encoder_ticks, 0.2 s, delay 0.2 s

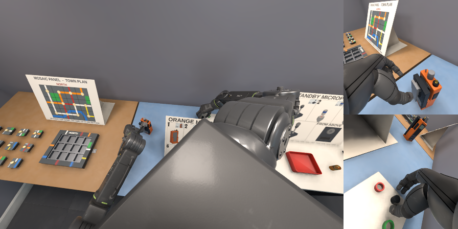R joints -33 65 -6 69 -47 44 72, 260 -515 28, 0 0 -100, 69 72 0, 34, tips 12 16 104, 19 63 105, 5 62 105, -9 34 56, -18 32 50. L joints 23 5 -68 95 -15 -71 105, 440 -134 141, 17 -52 -84, -94 -33 2, 26, tips 13 -13 104, 13 -66 105, 5 -36 62, -8 -34 55, -18 -33 50. Torso joints 881. Base. Head -45 57. Camera 101 -53 738, 38 -39 -84, -71 -70 0
1678,2784,1983,2839,1518,2554,2865,34,12,16,104,19,63,105,5,62,105,-9,34,56,-18,32,50,2314,2099,1278,3130,1881,1242,3238,26,13,-13,104,13,-66,105,5,-36,62,-8,-34,55,-18,-33,50,881,0,0,2048,1532,2697

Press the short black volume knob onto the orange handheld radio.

1686,2780,1977,2833,1515,2554,2864,34,13,16,104,19,63,105,5,62,105,-9,34,56,-17,32,50,2314,2099,1278,3130,1881,1242,3238,26,13,-13,104,13,-67,105,5,-36,61,-8,-34,55,-17,-33,49,881,0,0,2048,1534,2696
